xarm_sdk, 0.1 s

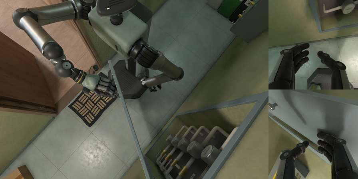R 367 250 1474, -24 83 -51, -55 31 77, 24, tips 0 -22 144, 23 19 146, 0 20 146, -23 20 146. L 13 381 749, -22 67 -71, 93 -7 -35, 23, tips 0 21 145, 23 -20 147, 0 -20 147, -23 -20 147. Camera 409 425 2250, -16 -13 -98, -65 76 1
right.set_servo_cartesian([367.2, 250.3, 1473.7, 123.2, 22.5, -149.8])
right.set_gripper_position(160)
right.move_thumb(0.0, -21.6, 144.4)
right.move_index(23.0, 19.5, 146.3)
right.move_middle(0.0, 19.8, 146.4)
right.move_ring(-23.0, 19.8, 146.4)
left.set_servo_cartesian([12.8, 380.6, 749.4, -153.5, -37.5, 68.7])
left.set_gripper_position(157)
left.move_thumb(0.0, 21.1, 145.1)
left.move_index(23.0, -19.6, 146.6)
left.move_middle(0.0, -19.9, 146.6)
left.move_ring(-23.0, -19.8, 146.5)

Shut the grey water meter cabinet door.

right.set_servo_cartesian([320.2, 280.1, 1474.2, 121.1, 24.6, -150.6])
right.set_gripper_position(162)
right.move_thumb(0.0, -22.0, 144.5)
right.move_index(23.0, 20.1, 146.4)
right.move_middle(0.0, 20.1, 146.4)
right.move_ring(-23.0, 20.1, 146.4)
left.set_servo_cartesian([0.1, 342.5, 728.0, -149.5, -36.8, 67.8])
left.set_gripper_position(160)
left.move_thumb(0.0, 21.5, 145.2)
left.move_index(23.0, -19.9, 146.7)
left.move_middle(0.0, -20.2, 146.7)
left.move_ring(-23.0, -20.0, 146.6)
